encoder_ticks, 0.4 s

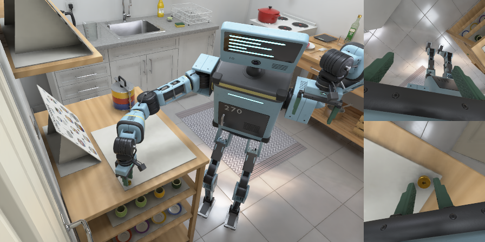R joints 98 36 -73 56 -104 90 -81, 633 -361 38, 0 0 -100, 99 15 0, 34. L joints 18 140 40 105 147 -97 40, 341 266 435, 0 0 -100, 0 -100 0, 110. Torso joints 440. Base. Camera 1235 118 970, -73 -29 -62, -41 91 6
3167,2462,1219,2682,861,3078,1128,34,2251,3646,2499,3247,3718,947,2509,110,440,0,0,2048

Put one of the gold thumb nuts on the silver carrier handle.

3151,2458,1216,2673,857,3057,1124,34,2251,3646,2499,3247,3718,947,2509,110,440,0,0,2048
